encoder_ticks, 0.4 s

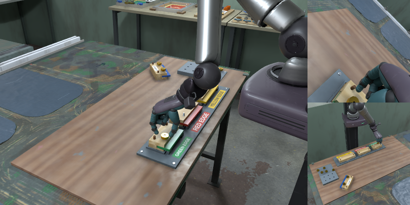R joints 5 61 45 136 34 -57 -48, 343 217 72, 0 0 -100, 92 39 0, 19, tips 15 23 124, 15 71 126, 6 43 74, -10 41 66, -21 39 59. Torso joints 779. Base. Camera -96 808 602, 55 -67 -50, -77 -64 1
2102,2745,2560,3595,2440,1401,1506,19,15,23,124,15,71,126,6,43,74,-10,41,66,-21,39,59,779,0,0,2048

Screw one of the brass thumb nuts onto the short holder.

2291,2727,2548,3471,1964,2044,1174,19,15,23,124,15,70,126,6,43,74,-10,41,65,-21,39,59,779,0,0,2048
